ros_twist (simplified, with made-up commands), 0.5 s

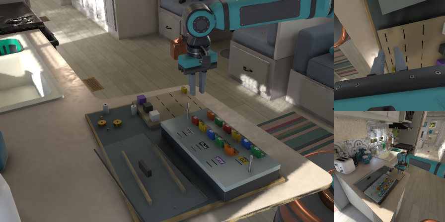R 559 -419 84, 0 1 -100, 93 -37 0, 21. Camera 1342 208 608, -61 -60 -51, -69 73 -3

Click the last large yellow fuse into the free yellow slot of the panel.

twist: {linear: {x: -0.069, y: -0.148, z: -0.028}, angular: {x: 0.00, y: 0.00, z: -0.04}}
gripper: {position: 0.021}
